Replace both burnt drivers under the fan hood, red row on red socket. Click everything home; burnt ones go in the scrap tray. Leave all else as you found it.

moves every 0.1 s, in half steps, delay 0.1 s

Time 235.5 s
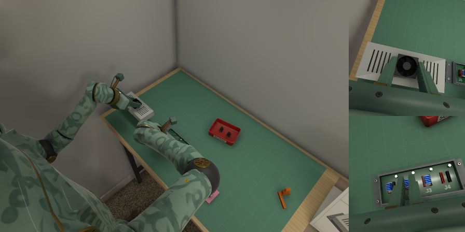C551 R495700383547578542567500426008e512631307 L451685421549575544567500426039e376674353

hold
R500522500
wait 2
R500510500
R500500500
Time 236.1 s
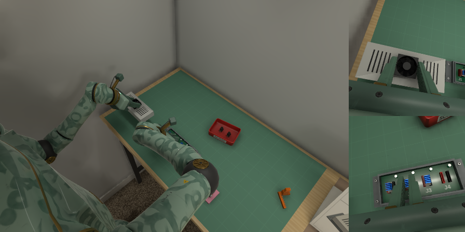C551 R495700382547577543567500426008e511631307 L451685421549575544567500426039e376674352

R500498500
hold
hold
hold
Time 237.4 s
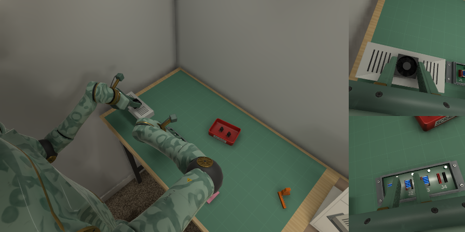C551 R496696382547578541566500425025e513629306 L451685421549575544567500426039e376674353

R540480427500554500500e517496487
R543492421498560500500
R545498417498562500500
R545500413498564498500
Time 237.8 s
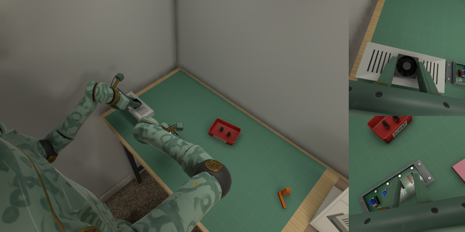C551 R505691366559579519529501404025e518627303 L451685421549575544567500426039e376674353

R541500413498564498500
R541500413498566500500
R541500415498564500500
R541498413498564500500
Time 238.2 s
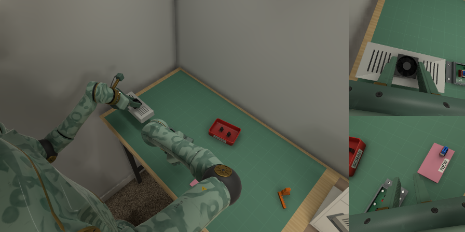C551 R514691347561579489482500402025e522626299 L451685421549575544567500426039e376674353

R537498416500564500500
R535500416500564500500
R533500422498560500500
R528502432498552500500
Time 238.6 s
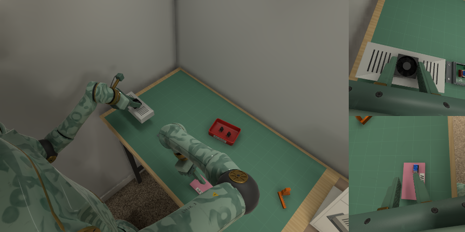C551 R523691329549579463440501420025e529620293 L451685421549575544567500426039e376674353

R517514455498536500500
R509520475498520500500
R503514490
hold
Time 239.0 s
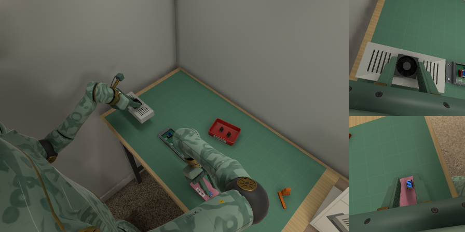C551 R526694321539579452423500436025e532619288 L451685421549576544567500426039e376674353

R500500500
hold
R498502500
R500514500
R500528498500498500500
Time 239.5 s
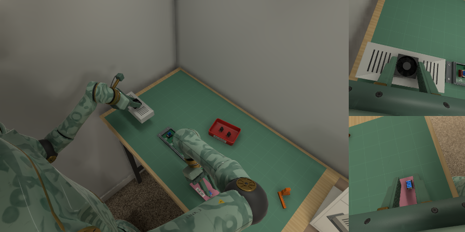C551 R526694321539579452423500436025e532619288 L451685421549575544567500426039e376674353

R500532498
R500528498
hold
R498504500502500500500
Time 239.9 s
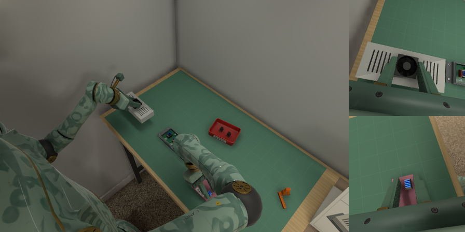C551 R526701321539578452423499436025e530624288 L451685421549576544567500426039e376674353

hold
R500498500500500500474
hold
hold
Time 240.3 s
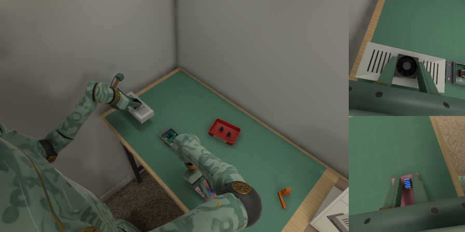C551 R526701321540579453423500436009e530624288 L451685421549575544567500426039e376674353

hold
R500500498
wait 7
R500484500
R500466502500498500500
R497454514500484500500
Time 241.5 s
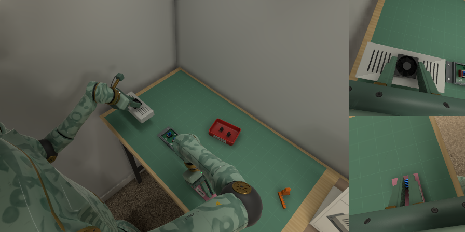C551 R526701321540579453423500436008e531623288 L451685421549575544567500426039e376674353

R490454531500470500500
R485470545500456500500
R483486553500446500500
R481496557500444500500e485524511
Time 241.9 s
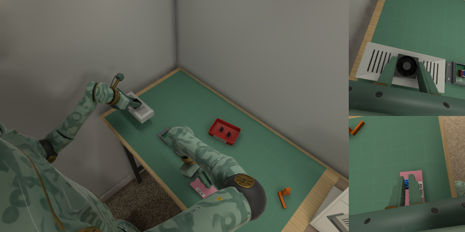C551 R525691327549579463439500421008e531618290 L451685421549575544567500426039e376674353

R482498559500442500500
R479498557500442500500
R478498559502442500500
R478498559502442500500
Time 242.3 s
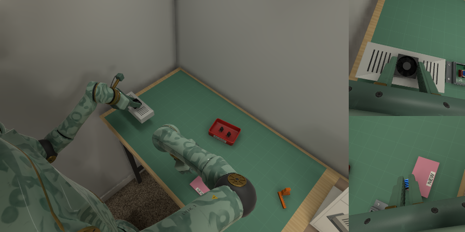C551 R521691339559579483473499404008e528623293 L451685421549576544567500426039e376673352

R476498560502442500500
R476498560502442500500
R474498560500440500500
R474498560500442502500
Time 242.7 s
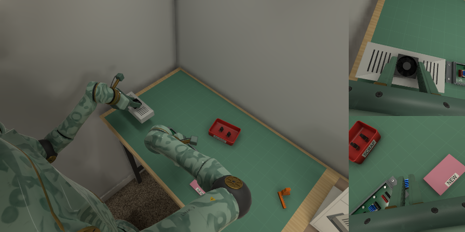C551 R515690354560579513522499402008e526627293 L451685421549576544567500426039e376673352

R473500558502442502500
R477514549502450502500
R480528537502460500500
R489534521502476500500
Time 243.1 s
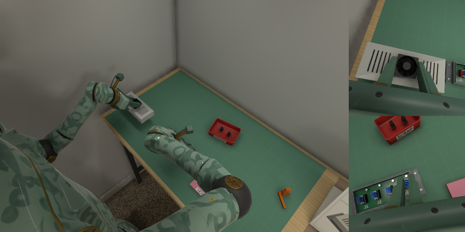C551 R510691366550579536559499419008e526627293 L451685421549575544567500426039e376673352

R496530504
R500518498
hold
hold
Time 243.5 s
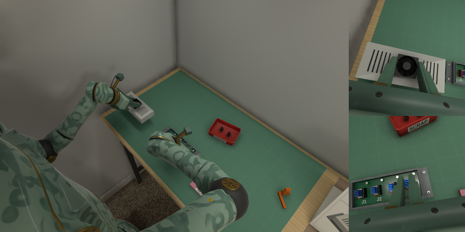C551 R508697369546578542567500426008e525629292 L451685421549576544567500426039e376673353

hold
R500502500
R500504500
R500508498
R500510498
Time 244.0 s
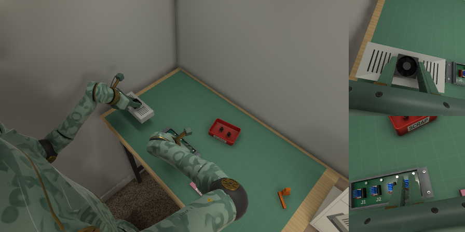C551 R508698369546579542567500426008e525630292 L451685421549575544567500426039e376673352

R500512498
R500512500
R500516498
R500522498
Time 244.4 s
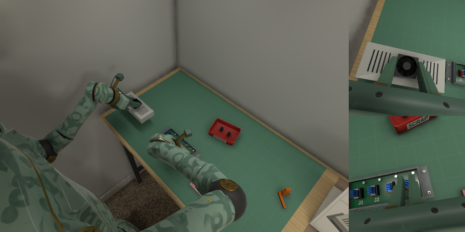C551 R508700368546578542567500426008e525631292 L451685421549575544567500426039e376673352

R500524498
hold
hold
R500510498
